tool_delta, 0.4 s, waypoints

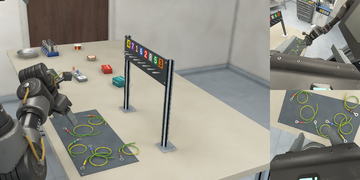R -215 550 1013, 29 86 43, 83 0 -56, 70. L -418 196 1175, 55 34 -76, -80 -5 -60, 110. Camera 666, 1 40 92, 100 -3 0

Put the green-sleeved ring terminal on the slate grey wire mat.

done
